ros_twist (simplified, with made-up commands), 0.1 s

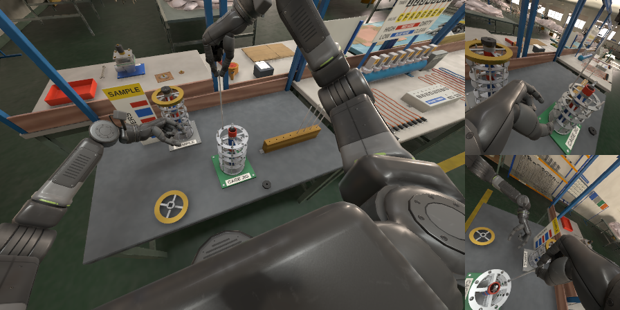R 500 -152 455, 2 5 -100, 42 91 5, 0, tips 15 38 124, 17 54 126, 7 44 68, -10 41 60, -22 40 55. L 499 15 241, -41 -71 -58, -87 50 0, 29, tips 15 -16 125, 15 -76 125, 6 -44 74, -10 -40 66, -21 -39 60. Base. Head -21 54. Camera 66 -26 684, 53 -21 -82, -36 -93 0

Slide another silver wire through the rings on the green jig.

right_twist: {linear: {x: 0.002, y: 0.001, z: -0.109}, angular: {x: 0.00, y: 0.00, z: 0.00}}
right_gripper: {position: 0.000}
right_thumb: {thumb_x: 0.000, thumb_y: 0.000, thumb_z: 0.000}
right_index: {index_x: 0.000, index_y: 0.000, index_z: 0.000}
right_middle: {middle_x: 0.000, middle_y: 0.000, middle_z: 0.000}
right_ring: {ring_x: 0.000, ring_y: 0.000, ring_z: 0.000}
right_little: {little_x: 0.000, little_y: 0.000, little_z: 0.000}
left_twist: {linear: {x: 0.000, y: 0.000, z: 0.000}, angular: {x: 0.00, y: 0.00, z: 0.00}}
left_gripper: {position: 0.029}
left_thumb: {thumb_x: 0.000, thumb_y: 0.000, thumb_z: 0.000}
left_index: {index_x: 0.000, index_y: 0.000, index_z: 0.000}
left_middle: {middle_x: 0.000, middle_y: 0.000, middle_z: 0.000}
left_ring: {ring_x: 0.000, ring_y: 0.000, ring_z: 0.000}
left_little: {little_x: 0.000, little_y: 0.000, little_z: 0.000}
cmd_vel: {linear: {x: 0.000, y: 0.000}, angular: {z: 0.00}}
head: {pan: 0.00, tilt: 0.00}
